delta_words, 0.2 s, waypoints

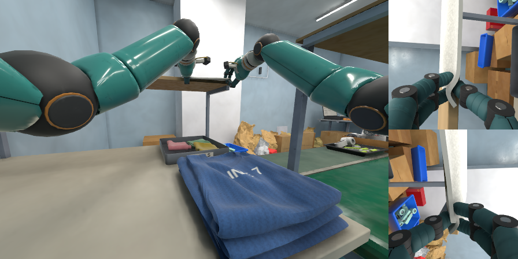R 161 -144 648, -25 18 95, -5 -98 17, 0, tips 0 -8 143, 12 7 145, -12 9 145. L -33 -143 587, -4 16 99, 4 99 -16, 0, tips 0 6 147, 12 -7 148, -12 -8 148. Base. Head -6 9. Camera 235, 0 15 99, 100 0 0

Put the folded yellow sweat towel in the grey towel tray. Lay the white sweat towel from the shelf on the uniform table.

R right 7 up 12 near 23 tipaway 0 open 1t500509496i500495497m500490496 L right 7 up 12 near 24 cw 1 open 1t500482491i500514494m500515493 B500500500 E496500
